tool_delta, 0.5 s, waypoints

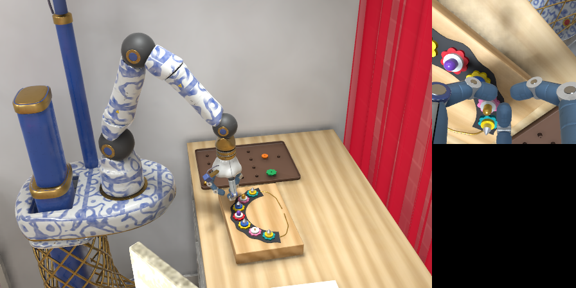R 5 949 1256, 1 100 0, -33 1 95, 18, tips 0 -17 132, 15 8 133, -14 9 132. Base. Camera 1871, -2 52 86, 100 4 0

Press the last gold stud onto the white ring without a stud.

R513639526499500495501t500501500i500500499m500500500 B500500500
